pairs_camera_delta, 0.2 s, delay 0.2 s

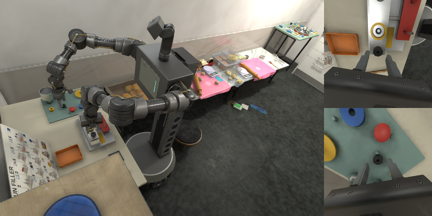R -691 -40 1371, -17 68 71, -2 72 -70, 50. L -399 129 1138, -16 69 71, 91 -17 38, 44. Base. Camera 1118, 17 -69 -71

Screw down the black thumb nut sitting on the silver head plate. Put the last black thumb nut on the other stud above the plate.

R: position x=+0 y=+1 z=+0 | L: position x=-1 y=+2 z=+1 rotation rx=+0.0 ry=+0.0 rz=+0.1 | base forward=+0 left=+0 turn_left=+0.0
